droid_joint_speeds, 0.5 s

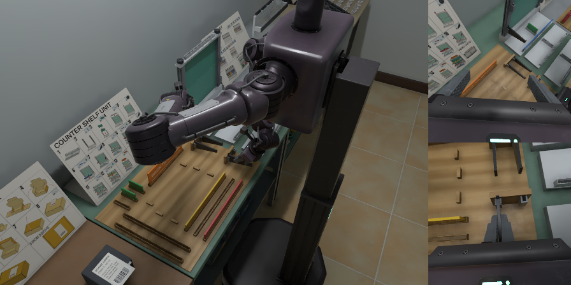R joints 54 12 -139 102 -12 -81 150, 254 -48 47, 59 0 -80, 0 -100 -1, 6. L joints 93 65 -119 132 -26 -20 88, 421 91 304, 41 -51 -76, -78 -63 0, 110. Torso joints 888. Base. Camera -177 904 1137, 36 -63 -69, -87 -50 0

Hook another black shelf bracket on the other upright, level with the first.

[0.09, 0.22, 0.15, 0.34, -0.07, -0.12, -0.13, 1.00, 0.00, 0.00, 0.00, 0.00, 0.00, 0.00, 0.00, 0.00, 0.000, 0.000, 0.000, 0.000]
